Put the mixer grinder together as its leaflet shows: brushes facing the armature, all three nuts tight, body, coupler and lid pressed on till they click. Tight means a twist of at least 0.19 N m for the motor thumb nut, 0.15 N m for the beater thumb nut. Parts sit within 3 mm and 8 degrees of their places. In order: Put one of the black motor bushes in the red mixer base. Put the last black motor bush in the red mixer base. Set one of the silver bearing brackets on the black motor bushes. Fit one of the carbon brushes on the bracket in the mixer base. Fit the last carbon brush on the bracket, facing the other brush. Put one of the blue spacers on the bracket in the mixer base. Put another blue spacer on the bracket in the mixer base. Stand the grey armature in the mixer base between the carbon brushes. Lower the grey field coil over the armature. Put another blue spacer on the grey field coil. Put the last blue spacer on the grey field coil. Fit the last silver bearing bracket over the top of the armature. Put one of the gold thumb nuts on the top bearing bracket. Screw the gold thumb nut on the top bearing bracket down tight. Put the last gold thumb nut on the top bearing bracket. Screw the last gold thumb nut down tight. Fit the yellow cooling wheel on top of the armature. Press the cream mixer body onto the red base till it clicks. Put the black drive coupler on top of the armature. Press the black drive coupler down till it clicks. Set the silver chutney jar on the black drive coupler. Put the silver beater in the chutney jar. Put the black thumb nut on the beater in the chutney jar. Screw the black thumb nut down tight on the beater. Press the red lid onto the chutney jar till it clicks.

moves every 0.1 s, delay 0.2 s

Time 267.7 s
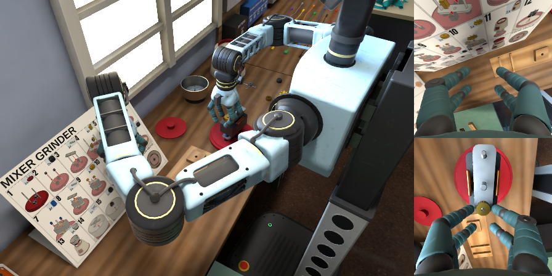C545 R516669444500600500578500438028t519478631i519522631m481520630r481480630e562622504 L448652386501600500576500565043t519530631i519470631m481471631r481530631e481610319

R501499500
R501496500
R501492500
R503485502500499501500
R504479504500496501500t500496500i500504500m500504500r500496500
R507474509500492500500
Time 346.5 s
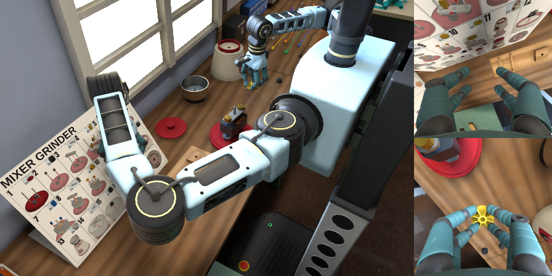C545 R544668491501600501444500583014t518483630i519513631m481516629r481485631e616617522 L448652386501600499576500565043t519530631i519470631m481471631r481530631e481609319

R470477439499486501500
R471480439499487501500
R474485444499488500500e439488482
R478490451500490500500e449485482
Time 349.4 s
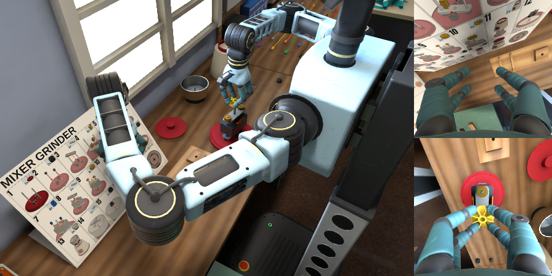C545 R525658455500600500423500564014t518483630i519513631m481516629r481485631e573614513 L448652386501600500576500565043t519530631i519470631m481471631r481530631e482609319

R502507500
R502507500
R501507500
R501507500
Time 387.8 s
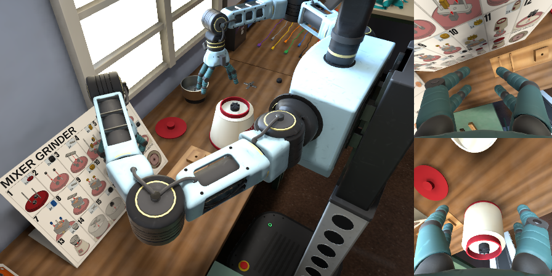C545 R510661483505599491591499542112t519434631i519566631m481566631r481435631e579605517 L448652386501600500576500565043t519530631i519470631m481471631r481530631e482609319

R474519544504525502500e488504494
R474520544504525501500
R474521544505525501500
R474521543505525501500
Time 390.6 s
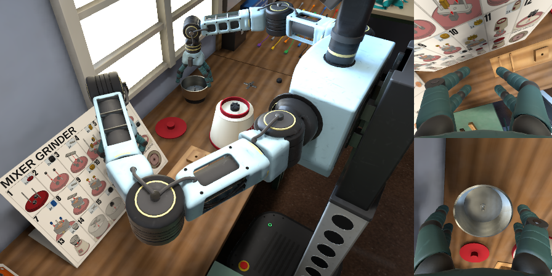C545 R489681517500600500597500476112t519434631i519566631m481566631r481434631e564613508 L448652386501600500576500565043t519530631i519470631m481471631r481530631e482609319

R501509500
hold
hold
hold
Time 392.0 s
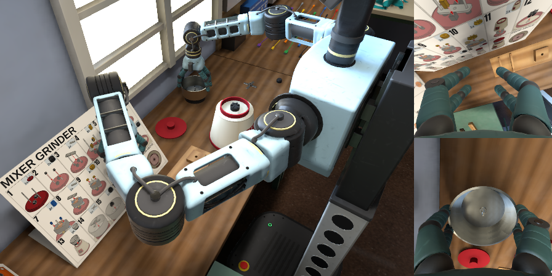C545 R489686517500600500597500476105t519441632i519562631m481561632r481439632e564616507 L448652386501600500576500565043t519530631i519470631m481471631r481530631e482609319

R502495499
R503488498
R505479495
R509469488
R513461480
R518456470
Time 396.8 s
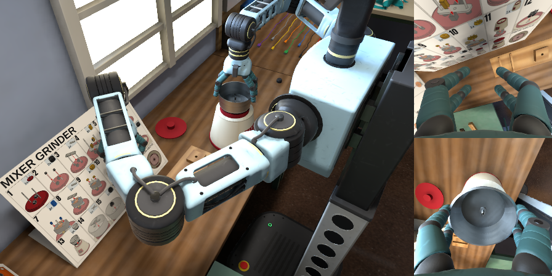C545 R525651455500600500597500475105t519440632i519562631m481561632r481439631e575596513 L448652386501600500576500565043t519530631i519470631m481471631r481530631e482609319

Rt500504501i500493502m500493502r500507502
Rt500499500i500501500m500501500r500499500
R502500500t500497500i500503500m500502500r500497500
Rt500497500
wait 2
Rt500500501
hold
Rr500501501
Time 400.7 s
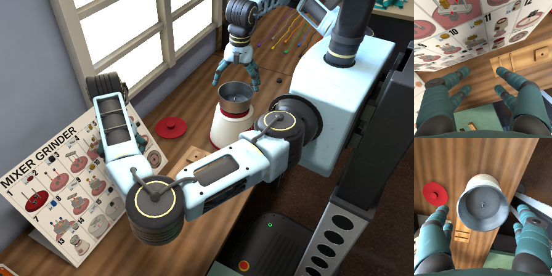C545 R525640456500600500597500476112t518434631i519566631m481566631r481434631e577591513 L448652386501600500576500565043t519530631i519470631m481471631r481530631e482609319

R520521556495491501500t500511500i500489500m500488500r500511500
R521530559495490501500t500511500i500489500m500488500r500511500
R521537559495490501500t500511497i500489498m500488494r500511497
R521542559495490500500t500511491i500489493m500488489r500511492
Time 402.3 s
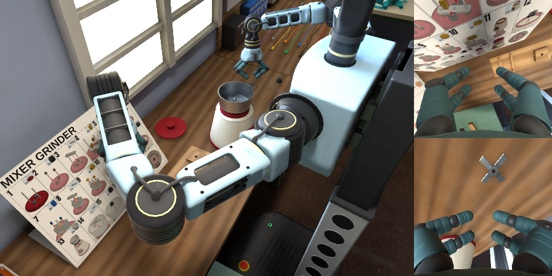C545 R548685524503597476599500514026t519479609i519522609m481521609r481479609e619613521 L448652386501600500576500565043t519530631i519470631m481471631r481530631e482609319

R504512513
R502505506
hold
R501500500501500500500
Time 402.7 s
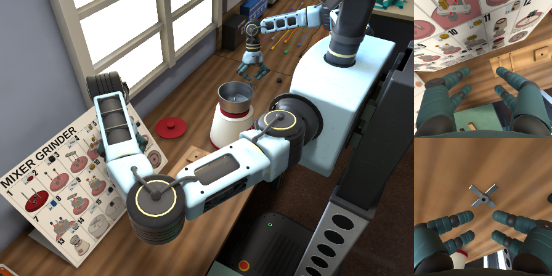C545 R551693533505596474598501519025t519479609i519521609m481521609r481479609e617615522 L448652386501600500576500565043t519530631i519470631m481471631r481530631e482609319

hold
hold
hold
hold
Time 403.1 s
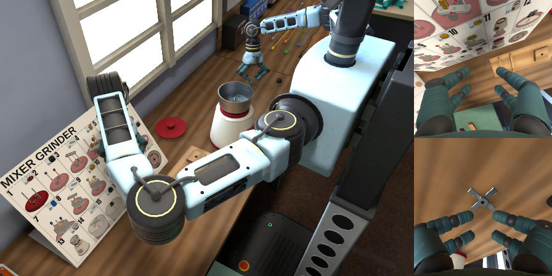C545 R551694533505597474598500520025t519479609i519521609m481521609r481479609e617616522 L448652386501600500576500565043t519530631i519470631m481471631r481530631e482609319

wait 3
R500499499
hold
hold
R500502499
R500505499
R501510499500499500500
R501514498
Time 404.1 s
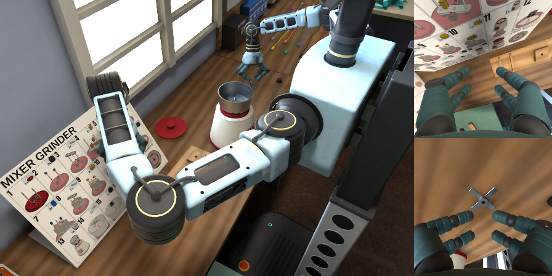C545 R551694533505597475598500520025t519479609i519521609m481521609r481479609e616616522 L448652386501600500576500565043t519530631i519470631m481471631r481530631e482609319

R501516498
R501517498
R501513499
R501509500
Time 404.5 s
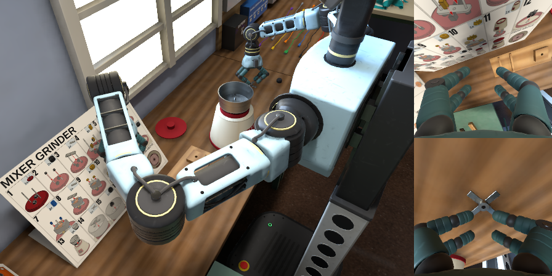C545 R551698533505597474598500521025t519479609i519521609m481521609r481479609e615617522 L448652386501600500576500565043t519530631i519470631m481471631r481530631e482609319

hold
hold
hold
Rt500505500i500495500m500495500r500505500
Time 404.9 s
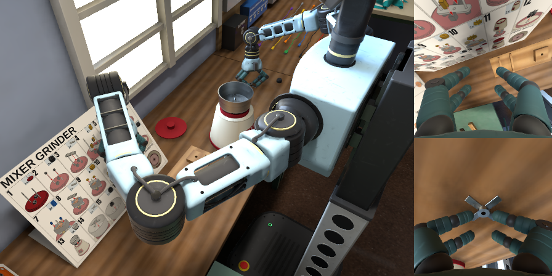C545 R551701533505597474598500521025t519479609i519521609m481521609r481479609e614618522 L448652386501600500576500565043t519530631i519470631m481471631r481530631e482609319

hold
Rt500505500i500495500m500495500r500505500
Rt500505500i500495500m500495500r500505500
Rt500505500i500495500m500495500r500505500
Rt500505500i500495500m500495500r500505500
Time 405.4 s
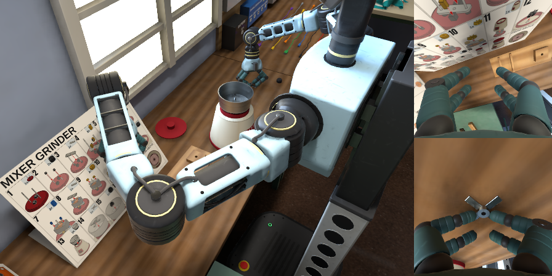C545 R551702533505597475598500521016t519484609i519517609m481517609r481483609e614618522 L448652386501600500576500565043t519530631i519470631m481471631r481530631e482609319

Rt500505500i500497500m500495500r500505500
Rt500499500i500501500m500495500r500505500
R501501499m500495500r500505500
Rm500495500r500505500
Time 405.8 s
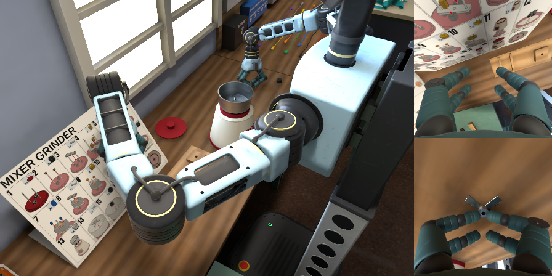C545 R551701533505597475598500521007t519489609i519513609m481512609r481488609e614618522 L448652386501600500576500565043t519530631i519470631m481471631r481530631e482609319

Rm500495500r500505500
Rt500502499i500497499m500499499r500501499
Rt500504498i500495498m500498497r500502497
hold
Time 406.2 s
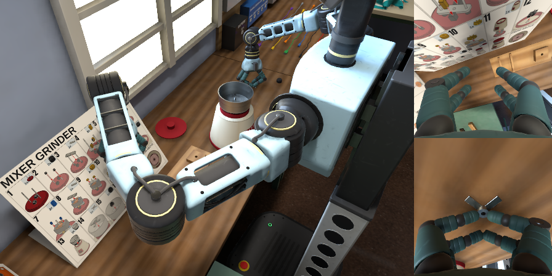C545 R551701533505597475598500521008t519489608i519513608m481507609r481493609e614618522 L448652386501600500576500565043t519530631i519470631m481471631r481530631e482609319

Rm500497497r500503497
Rt500504498i500495497
Rm500497498
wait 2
R501498499
R501495499
R500487497
R499479494
R496469485
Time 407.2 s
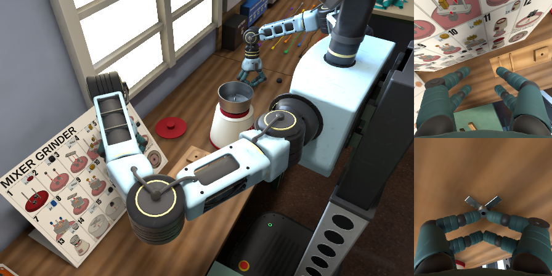C545 R551701533505597475598500521007t519489609i519513609m481506608r481494608e614618522 L448652386501600500576500565043t519530631i519470631m481471631r481530631e482609319

R494462475500499500500
R490457464
R487455455
R486454448499498499500
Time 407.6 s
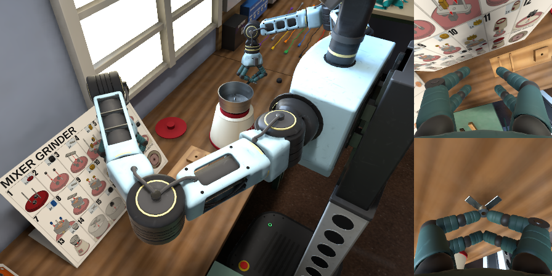C545 R550691528505597475598500521007t519489609i519513609m481506608r481494608e617616522 L448652386501600500576500565043t519530631i519470631m481471631r481530631e482609319

R485453445
R485453444e488486503
R484453444499499500500
R485454443
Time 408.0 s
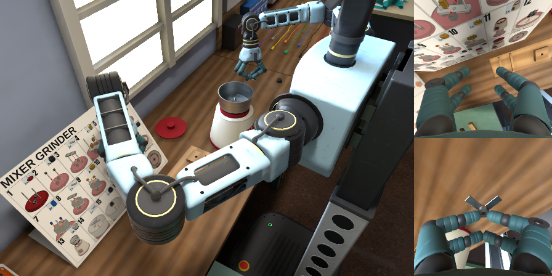C545 R545677512506597475597500522007t519489609i519513609m481506608r481494608e618612522 L448652386501600500576500565043t519530631i519470631m481471631r481530631e482609319

R485454443499498500500
R485454443
R484454443
R484456443
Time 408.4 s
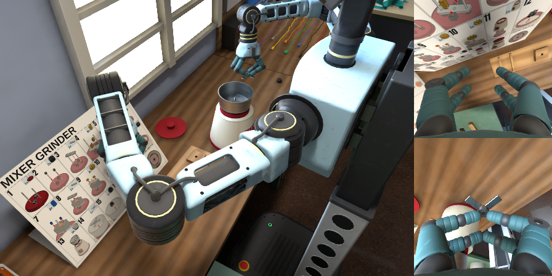C545 R540663495506597476597500523007t519489609i519513609m481506608r481494608e613608522 L448652386501600500576500565043t519530631i519470631m481471631r481530631e481609319

R484459441499498500500
R484467439
R483475437499498500500
R483487437e450485487
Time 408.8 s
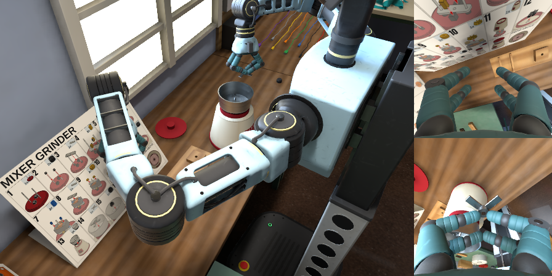C545 R534649477506597476597500525007t519489609i519513609m481506608r481494608e602603522 L448652386501600500576500565043t519530631i519470631m481471631r481530631e482609319

R483497439499499500500e451490485
R487506449499499500500
R490511461
R494512476
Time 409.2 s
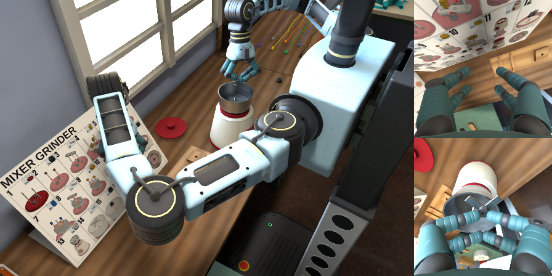C545 R529645458507597476596500527007t519489609i519513609m481506608r481494608e587599519 L448652386501600500576500565043t519530631i519470631m481471631r481530631e482609319

R498512487
R500508495
hold
hold
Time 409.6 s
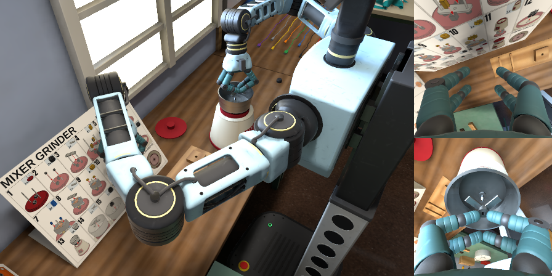C545 R526649450507597476596500527007t519489609i519513609m481506608r481494608e578599516 L448652386501600500576500565043t519530631i519470631m481471631r481530631e482609319

hold
hold
hold
hold
R502500501
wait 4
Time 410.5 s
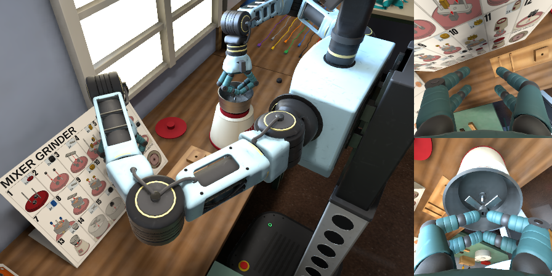C545 R526650450507597475596500527007t519489609i519513609m481506608r481494608e578600516 L448652386501600500576500565043t519530631i519470631m481471631r481530631e482609319

R501501500
R501502500
R501504500
R501505500
R501506500
R500507500
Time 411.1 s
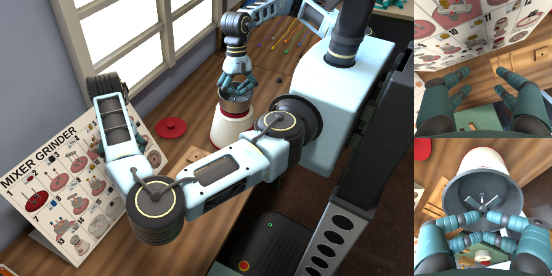C545 R526650450507597475596500527007t519489609i519513609m481506608r481494608e578600516 L448652386501600500576500565043t519530631i519470631m481471631r481530631e482609319

R501507500
R501508500
R502507500
R501507500
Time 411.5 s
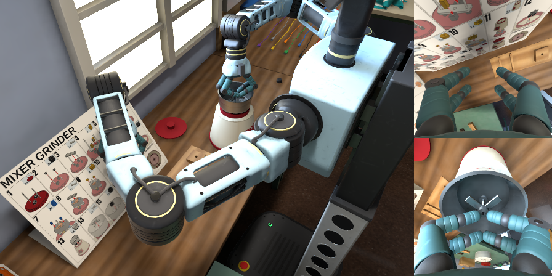C545 R526653450507597475596500527007t519489609i519513609m481506608r481494608e578601516 L448652386501600500576500565043t519530631i519470631m481471631r481530631e482609319

R501506500
R501505500t500503499i500494496
hold
hold
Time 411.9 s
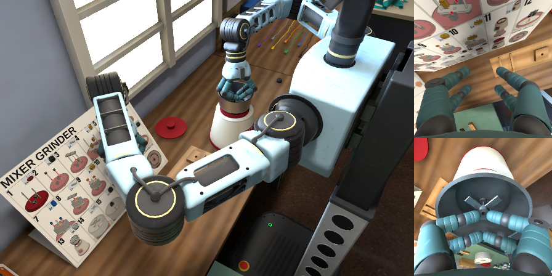C545 R526655450507597475596500527007t519489609i519513609m481506608r481494608e578602516 L448652386501600500576500565043t519530631i519470631m481471631r481530631e482609319

hold
hold
Rt500502499i500497498m500499499r500501499
Rt500500499i500500501m500501500r500501500
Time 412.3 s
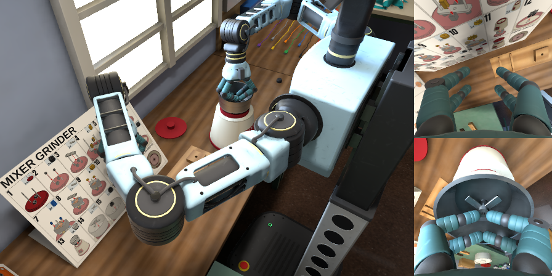C545 R526656450507597475596500527007t519489610i519513609m481506608r481494608e578602516 L448652386501600500576500565043t519530631i519470631m481471631r481530631e482609319

Rt500498500i500502500m500502500r500498500
Rt500495500i500505500m500504500r500496500
Rt500494500i500506500m500508500r500491500
Rt500496500i500502500r500492501
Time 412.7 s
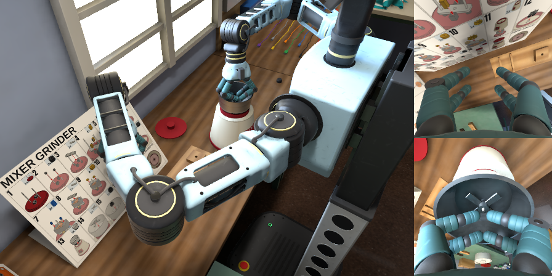C545 R526656449507597475596500527009t519488609i519513609m481508608r481493608e578603516 L448652386501600500576500565043t519530631i519470631m481471631r481530631e482609319

Rm500506501
Ri500499500r500497501
hold
hold
R502497500m500501500r500499500
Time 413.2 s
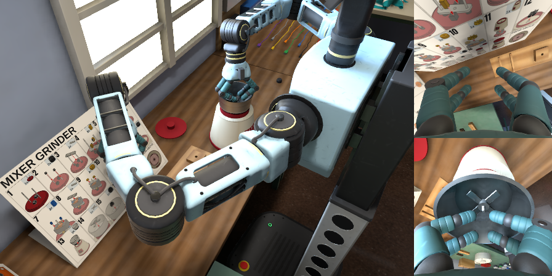C545 R526656449507597475596500527017t519483609i519516609m481516609r481484609e578602516 L448652386501600500576500565043t519530631i519470631m481471631r481530631e482609319

R502493501
R502484501
R501475500
R501468500
R501465500
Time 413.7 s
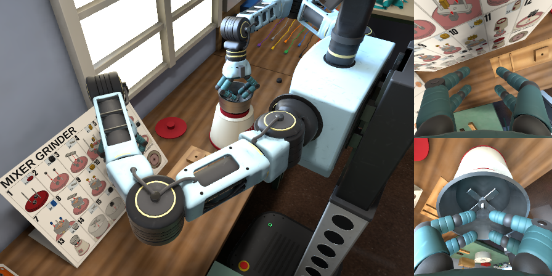C545 R526653450507597475596500527017t519483609i519516609m481517609r481483609e578602516 L448652386501600500576500565043t519530631i519470631m481471631r481530631e482609319

R501470500
R501477500
R502486500
hold
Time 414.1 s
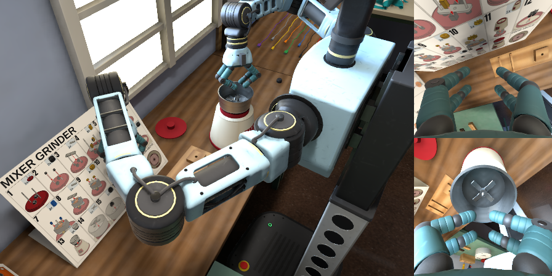C545 R526643450507597475596500527017t519483609i519516609m481517609r481483609e578598515 L448652386501600500576500565043t519530631i519470631m481471631r481530631e482609319

hold
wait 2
Rt500498503i500502503m500502503r500498503
Rt500488513i500512513m500512513r500488513
Rt500472521i500530522m500530522r500470522
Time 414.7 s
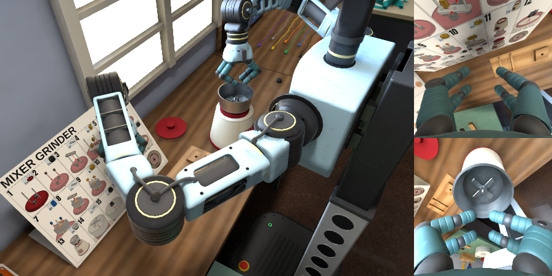C545 R526640450507597475596500527017t519483609i519516609m481517609r481483609e578596515 L448652386501600500576500565043t519530631i519470631m481471631r481530631e482609319

Rt500461518i500542519m500542519r500458519
Rt500463509i500538511m500538511r500462511
Ri500523503m500522503r500478503
Ri500512499m500512499r500488499
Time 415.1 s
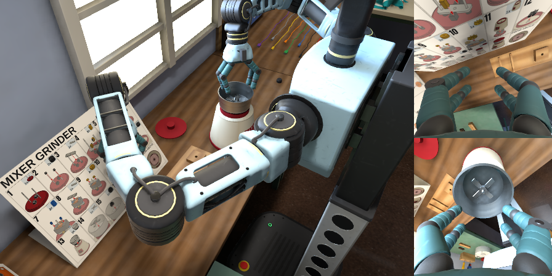C545 R526640450507597475596500527081t519450631i519548631m481548631r481452631e578596515 L448652386501600500576500565043t519530631i519470631m481471631r481530631e482609319

hold
hold
R502497501500499500500
R503495504500498500500i500501500
R508493511500495500500
